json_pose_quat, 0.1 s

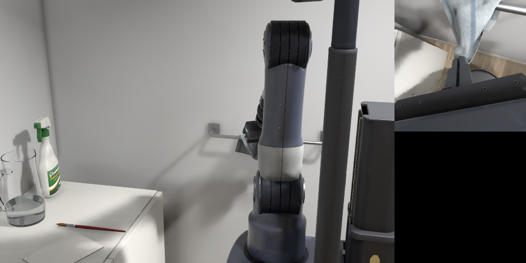R 157 -318 997, 26 -43 -86, -86 -51 0, 2. Camera -31 1138 1554, 24 -92 -32, -97 -25 -1
{"arm": {"position": [0.157, -0.318, 0.997], "rotation": [0.128, 0.839, -0.477, 0.230], "gripper": 0.002}}

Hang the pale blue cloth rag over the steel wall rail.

{"arm": {"position": [0.156, -0.333, 0.965], "rotation": [0.122, 0.839, -0.483, 0.219]}}
